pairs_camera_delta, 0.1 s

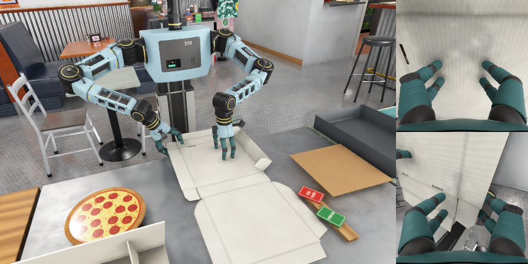R -106 61 1121, 52 66 55, -74 67 -10, 61, tips 18 -37 131, 19 41 131, -19 37 131, -19 -37 131. L 109 78 1073, 5 87 49, 29 46 -84, 69, tips 19 43 131, 19 -43 131, -19 -43 131, -19 43 131. Base. Camera 622, -5 -87 -50

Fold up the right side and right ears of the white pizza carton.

R: position x=+3 y=-20 z=-12 rotation rx=-0.1 ry=+0.0 rz=-0.2 grip=-12 thumb thumb_x=+0 thumb_y=+0 thumb_z=+0 index index_x=+0 index_y=-4 index_z=+0 middle middle_x=+0 middle_y=+0 middle_z=+0 ring ring_x=+0 ring_y=+0 ring_z=+0 | L: position x=+0 y=+9 z=+5 grip=-1 thumb thumb_x=-1 thumb_y=+0 thumb_z=+0 index index_x=+0 index_y=+0 index_z=+1 middle middle_x=+0 middle_y=+0 middle_z=+0 ring ring_x=+0 ring_y=+0 ring_z=+0 | base forward=+0 left=+0 turn_left=+0.0
